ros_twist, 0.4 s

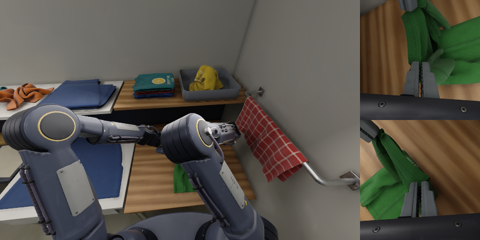R 462 -147 962, 33 41 -85, 79 -61 0, 4. L 465 -25 962, 18 -65 -73, -86 25 -44, 3. Base. Head -5 43. Camera 55 -7 1553, 72 -6 -69, -8 -100 0

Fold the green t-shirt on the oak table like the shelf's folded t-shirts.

right_twist: {linear: {x: -0.138, y: -0.001, z: -0.066}, angular: {x: -0.03, y: 0.05, z: -0.01}}
right_gripper: {position: 0.002}
left_twist: {linear: {x: -0.137, y: -0.002, z: -0.069}, angular: {x: 0.00, y: 0.00, z: 0.00}}
left_gripper: {position: 0.002}
cmd_vel: {linear: {x: 0.000, y: 0.000}, angular: {z: 0.000}}
head: {pan: 0.00, tilt: 0.00}
